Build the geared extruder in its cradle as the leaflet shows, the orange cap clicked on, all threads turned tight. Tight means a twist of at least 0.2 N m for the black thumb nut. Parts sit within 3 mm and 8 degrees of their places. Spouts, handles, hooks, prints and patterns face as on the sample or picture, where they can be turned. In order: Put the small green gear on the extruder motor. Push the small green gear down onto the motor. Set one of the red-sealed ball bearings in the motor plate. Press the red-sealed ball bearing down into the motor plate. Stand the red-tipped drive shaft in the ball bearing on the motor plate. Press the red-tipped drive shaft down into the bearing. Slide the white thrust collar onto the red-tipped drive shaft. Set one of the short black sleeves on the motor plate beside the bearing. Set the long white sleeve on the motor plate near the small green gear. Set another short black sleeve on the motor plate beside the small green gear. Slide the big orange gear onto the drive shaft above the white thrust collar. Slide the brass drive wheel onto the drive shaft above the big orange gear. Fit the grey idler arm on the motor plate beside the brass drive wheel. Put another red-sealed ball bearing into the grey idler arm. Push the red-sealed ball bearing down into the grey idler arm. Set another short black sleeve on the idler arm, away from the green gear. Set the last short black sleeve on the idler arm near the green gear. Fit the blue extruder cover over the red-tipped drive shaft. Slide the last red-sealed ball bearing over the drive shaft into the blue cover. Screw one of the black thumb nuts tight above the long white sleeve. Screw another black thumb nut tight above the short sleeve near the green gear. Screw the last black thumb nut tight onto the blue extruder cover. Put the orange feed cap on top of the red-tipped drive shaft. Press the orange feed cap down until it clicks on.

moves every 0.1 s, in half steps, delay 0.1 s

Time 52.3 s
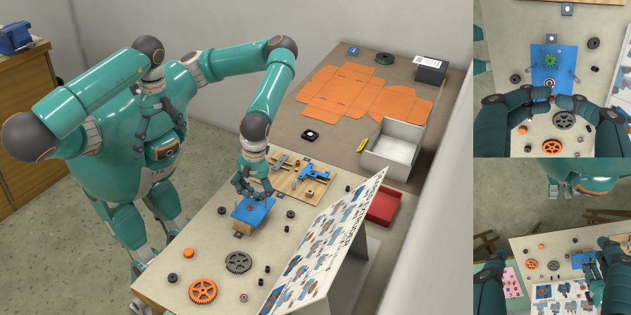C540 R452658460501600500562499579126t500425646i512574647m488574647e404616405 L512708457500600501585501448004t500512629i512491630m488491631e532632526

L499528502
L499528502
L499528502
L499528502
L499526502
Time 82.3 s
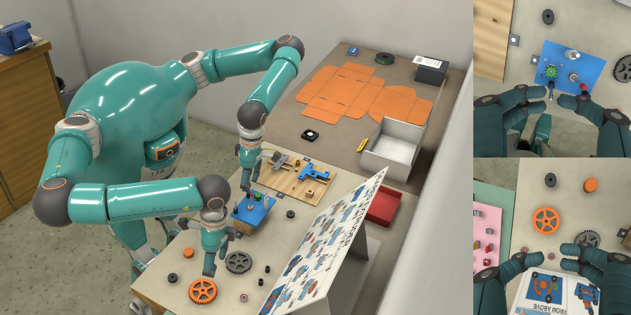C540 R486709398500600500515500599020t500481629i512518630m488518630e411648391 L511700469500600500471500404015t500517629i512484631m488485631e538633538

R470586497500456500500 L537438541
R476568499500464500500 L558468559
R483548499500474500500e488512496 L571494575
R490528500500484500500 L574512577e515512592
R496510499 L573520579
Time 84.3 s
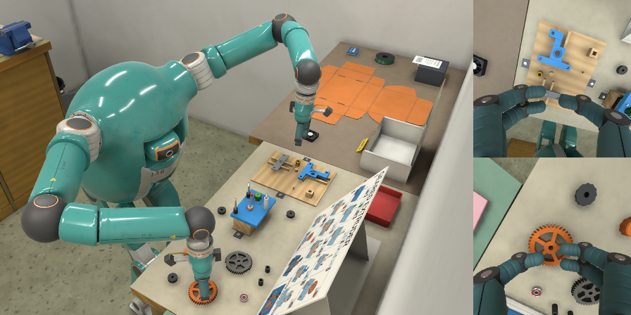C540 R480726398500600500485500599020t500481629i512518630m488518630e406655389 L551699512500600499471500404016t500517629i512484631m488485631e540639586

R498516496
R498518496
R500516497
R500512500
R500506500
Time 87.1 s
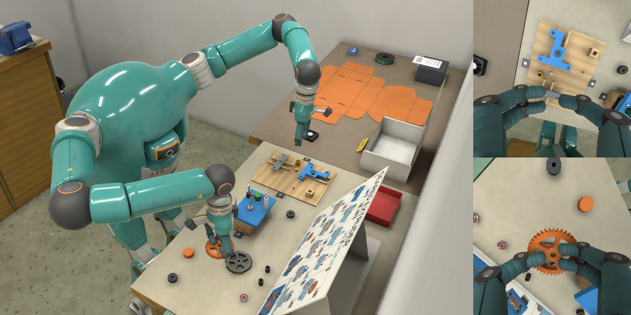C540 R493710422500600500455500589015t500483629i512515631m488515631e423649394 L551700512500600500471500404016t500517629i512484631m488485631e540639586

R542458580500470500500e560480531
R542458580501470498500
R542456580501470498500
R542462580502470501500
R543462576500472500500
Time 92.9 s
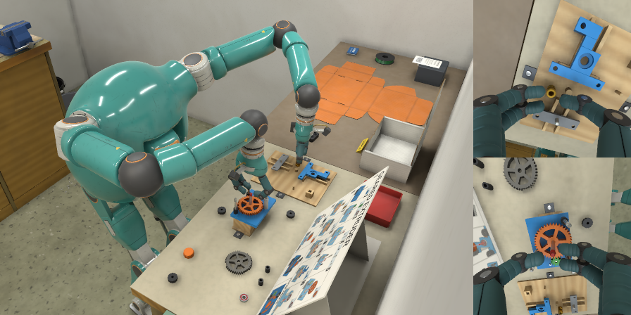C540 R510698455501600499421501562019t500481629i512517630m488517630e449643412 L554723520500600500477500403018t500518629i512483631m488483631e541647591

R483460434500510500500
R477484415500514500500t500500501m500501500
R473508404500516503500
R474512402500516500500
R474516402500516500500e447512464
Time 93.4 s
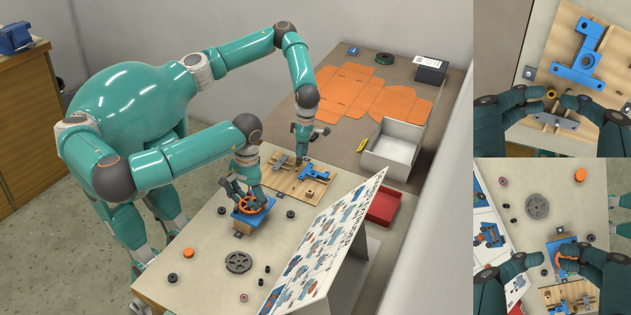C540 R504694432501600500430501571019t500481630i512517630m488518630e436643402 L554723520500600500477500403018t500518629i512483631m488483631e541647591

R474516405500516500500e447508470
R474516402499516502500e454510475
R476518406499516502500e459512478
R479516419500514500500e465508483 L500502500
R482512431500512500500
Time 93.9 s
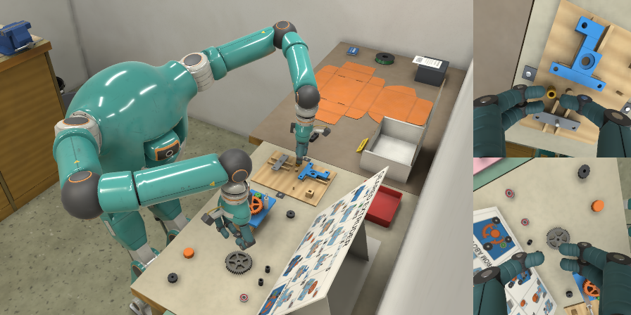C540 R498699407500600500441500581019t500481630i512517630m488518630e424646395 L554724520500600500477500403018t500518629i512483631m488483631e541647591

R486508452500508500500
R492504471498506499500
R497502488
R500502497
hold
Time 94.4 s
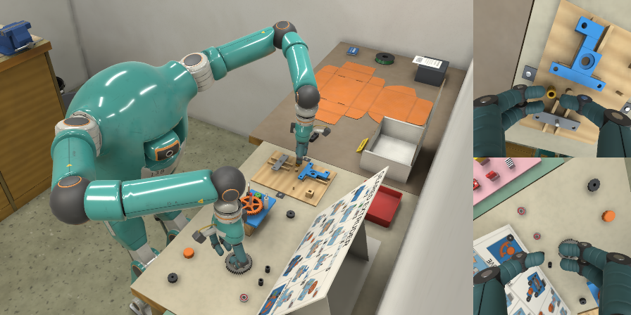C540 R495700400501600500445501584019t500481630i512517630m488518630e421647394 L554723520500600500477500403018t500518629i512483631m488483631e541647591

hold
L497506500
L494512501500498500500
L493516500
L493520500
L496518502
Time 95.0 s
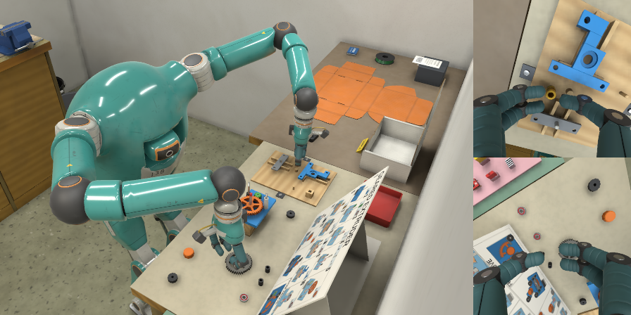C540 R495700400501600499445501583019t500481630i512517630m488518630e421647394 L553727520500600500478500402018t500518629i512483631m488483631e541648590

L499512502
L500506500
hold
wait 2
Lt500495500i500505500m500505500
hold
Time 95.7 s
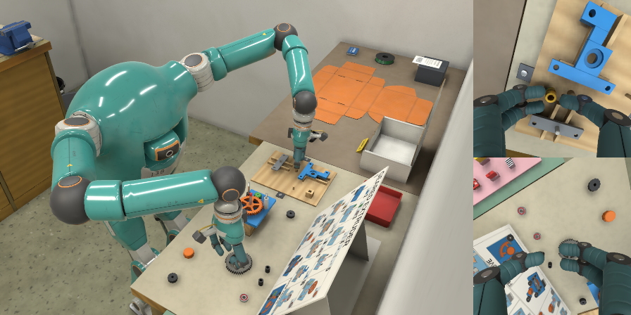C540 R496700400501600499445501583019t500481630i512517630m488518630e421647394 L553728520500600500478500402018t500518629i512483631m488483631e541648590

Lt500495500i500505500m500505500
Lt500497500i500505500m500505500
Lt500497500i500505500m500505500
Lt500502500i500502500m500505500
Li500500499m500506500
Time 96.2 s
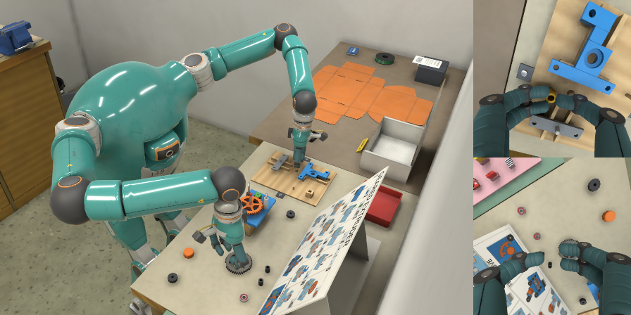C540 R495700400501600499445501583019t500481630i512517630m488518630e421647394 L553728520500600500478500402006t500513630i512489631m488489631e541648590

Lt500500499i500501499m500501499
Lt500497499i500503499m500502498
Lt500495499i500504499
Lt500496499
Lt500496498i500504498m500502498
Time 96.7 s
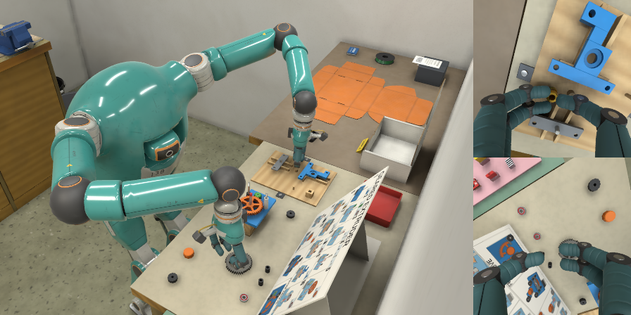C540 R495700400501600499445501583019t500481630i512517630m488518630e421647394 L553728520500600500478500402006t500514629i512490631m488492630e541648590

Lt500496497i500505497m500503498
Lt500495497
hold
Li500506497
L500500500
L500494500
L498484499500498500500t500494497
L491472486500494500500i500506496e500486490
L482466471500488500500e503480480
L470462454500480500500i500507496
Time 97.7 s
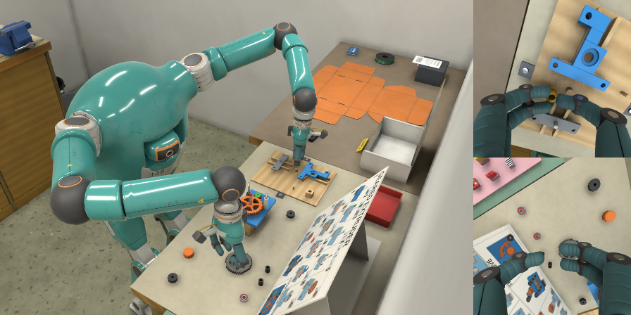C540 R496700400501600499445501583019t500481630i512517630m488518630e421646394 L551724518500600500481500402006t500513630i512490631m488492630e541646588

L458462440500472500500
R500500500 L451462430500468500500
L446462423499464502500
L445460420500464503500t500494496
L444460419499464502500t500493496i500508495e500472417
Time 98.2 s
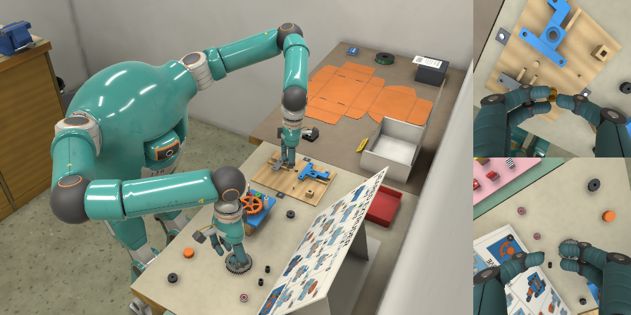C540 R495700400501600499445501583019t500481630i512517630m488518630e421647394 L539714500500600500509500400006t500513630i512490631m488492630e544642571

L445462420500462500500
L445462420500462500500
L445460420499464502500
L445460420499462502500
L445462420500462500500
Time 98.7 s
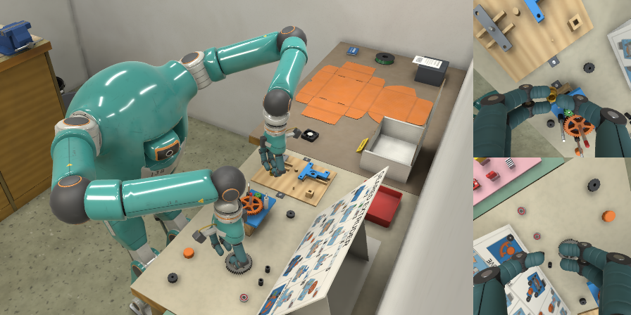C540 R495700400501600499445501583019t500481630i512517630m488518630e421647394 L524703478500600500542500409006t500513629i512490631m488492630e541635548

L446462423500464500500e465470418
L454466432499470502500
L463474444499474502500
L474482462500482500500
L484490478500490500500
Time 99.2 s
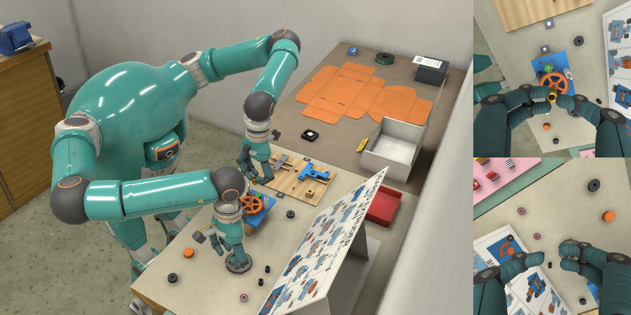C540 R495700400501600499445501583019t500481630i512517630m488518630e421647394 L512694460499600500567500426006t500513629i512490631m488492630e533630530

L493494490m500503500
hold
hold
hold
L502508501
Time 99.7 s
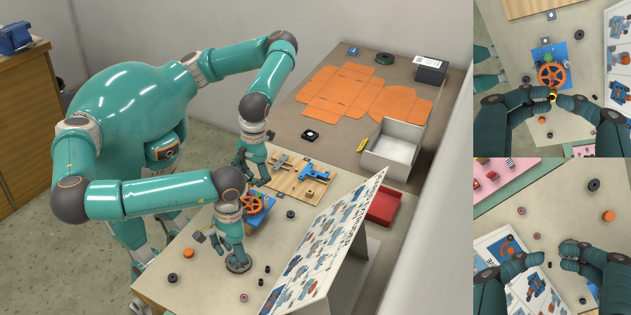C540 R496700400501600499445501583019t500481630i512517630m488518630e421647394 L511693458500600500569500427005t500513629i512490631m488492632e532629529

L502516501
L503524500500498503500
L503528500
L503526500
L500516500
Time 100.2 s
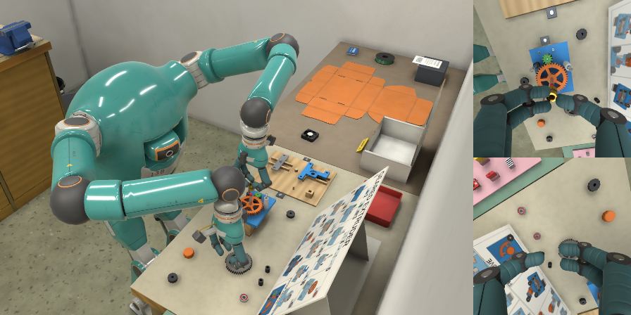C540 R496700400501600499445501583019t500481630i512517630m488518630e421647394 L511699458498600500569501428005t500513630i512490631m488492632e534632528

hold
hold
hold
L500502500500502503500
L500500500500502507500
L500500500498500509500
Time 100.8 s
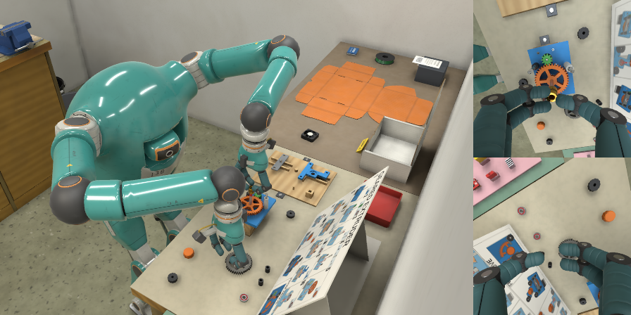C540 R495700400501600499445501583019t500481630i512517630m488518630e421647394 L511700458497600500569502427005t500513630i512490631m488492632e534633529

L500500500498500509500
L500500500500500507500
hold
hold
hold
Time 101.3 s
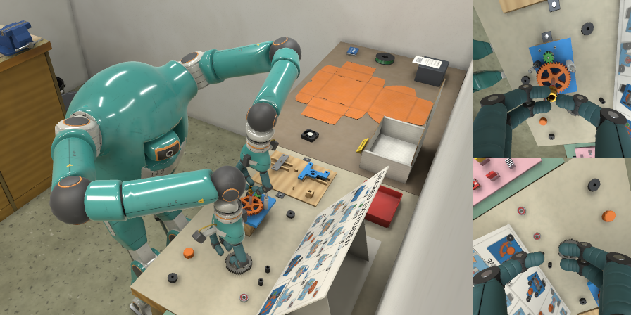C540 R495700400501600499445501583019t500481630i512517630m488518630e421647394 L511700458491600499569506427005t500513630i512490631m488492632e535635530

L500500500497500500500
L501500498
L501502498
L500506500
L500508500
